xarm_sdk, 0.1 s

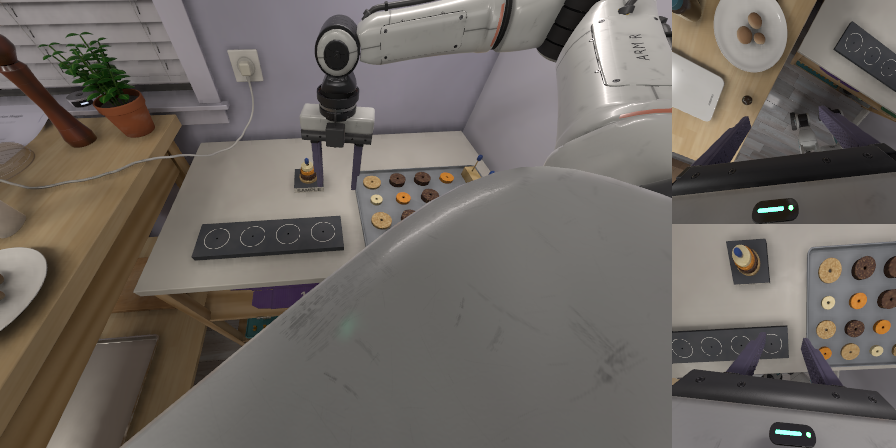R 424 -322 144, 1 0 -100, -75 -66 0, 66. L 428 241 317, 0 0 -100, 0 -100 0, 128. Base. Head -42 53. Camera 125 -50 517, 45 -40 -80, -67 -74 0
right.set_servo_cartesian([423.6, -322.1, 144.4, -179.8, -0.3, -49.0])
right.set_gripper_position(440)
left.set_servo_cartesian([427.6, 241.4, 317.0, 179.9, 0.1, 0.1])
left.set_gripper_position(850)
base.move(0.0, 0.0, 0.0)
head.move(-42.0, 53.0)

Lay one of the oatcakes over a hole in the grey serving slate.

right.set_servo_cartesian([393.3, -351.3, 115.9, -179.9, 0.3, -58.3])
left.set_servo_cartesian([427.5, 241.4, 317.0, 179.9, 0.0, 0.1])
base.move(-0.1, 0.0, 0.0)
head.move(-41.9, 53.0)
